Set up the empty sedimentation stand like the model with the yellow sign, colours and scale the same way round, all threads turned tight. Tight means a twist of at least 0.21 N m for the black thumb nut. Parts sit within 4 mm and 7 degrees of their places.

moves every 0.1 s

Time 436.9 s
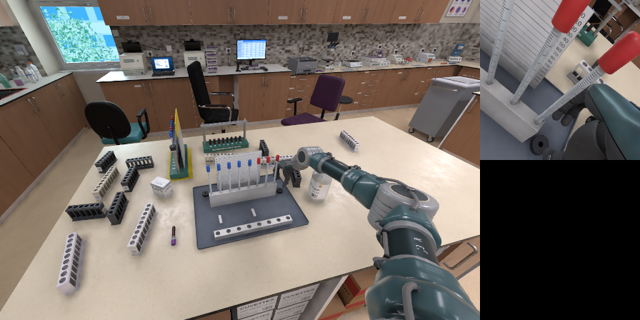C536 R545647413494600497460500592038t515520624i524573625m506573625r490540566l478539560e583581315 E471535

R499505498
R501514496
R502521495
R501521496
R500519496
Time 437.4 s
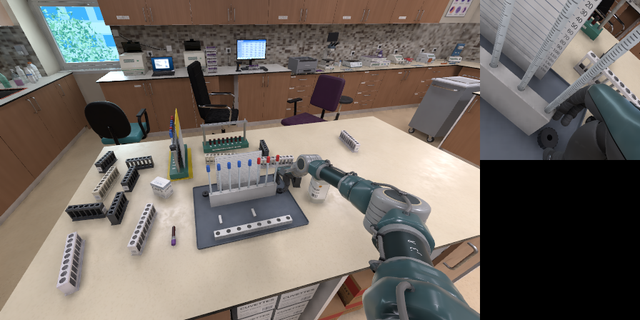C536 R545656412494600497460500592038t515520624i524573625m506573625r490540566l478539560e581584315 E471535

R499516497
R500511498
hold
hold
hold
Rt500505500i500495500m500495500
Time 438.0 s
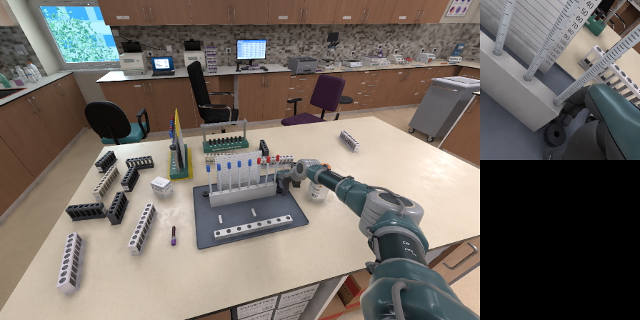C536 R546660412494600498460500592038t515520624i524573625m506573625r490540566l478539560e580587315 E471535

hold
Ri500495500m500495500
Rt500504500i500495500m500495500
Rt500504500i500495500m500495500
Ri500495500m500495500
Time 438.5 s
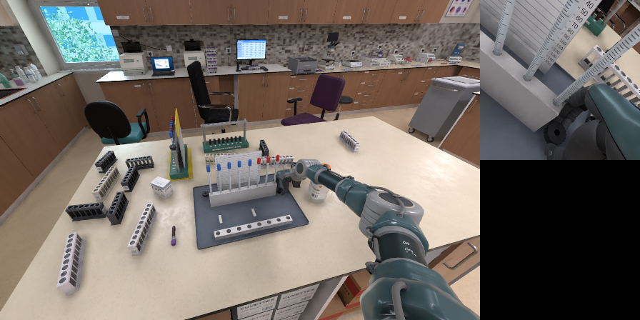C536 R546660412494600497460500592023t515527624i524565626m506565625r490540566l478539560e580587315 E471535

Rt500501500i500495500m500495500
Rt500499500i499500500m500495500
R499499497m500495500
Rt500507499i499497499m500499499
Rt501512497i500494498m500499498r500500498l501500498
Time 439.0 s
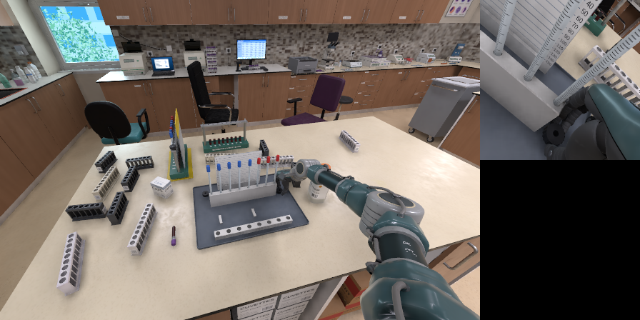C536 R546660412494600498460500592021t515527625i523564625m506561625r490540566l478539560e580587315 E471535

Rt500510498i500495499m500500499r500500497
Rt501509498i499495499m500498499l501500497
Rt501509498i499494499m500497499r500500497
Ri499493498m500496499r500500497l500500498
Rl500500498
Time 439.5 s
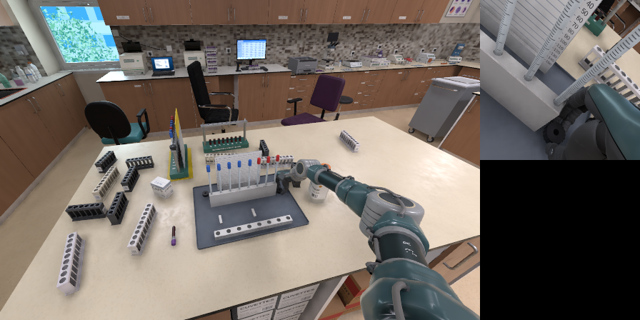C536 R546660412494600498460500592019t515528624i524564626m506561625r490540561l479540556e580587315 E471535

Rt502510498i499493498r500500497l500500498
R499490498l500501498
R499475498t502511497i499493498r500501497l500501498
R499460498l500501498
R499450498l500501498
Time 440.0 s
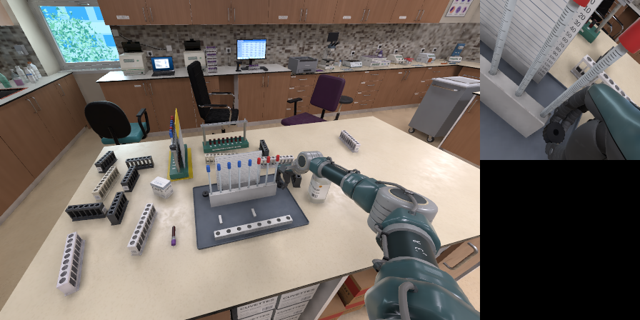C536 R545651412494600498460500592019t515528624i524563626m507561625r490541558l479541553e583583314 E471535

R499446498500499500500t502511497i498492498r499501498l500501498e509479499
R499445498t502512497m499496498e507479500
R499445498r500501499
R499445497i499491497r500502499
R499445497t502513497
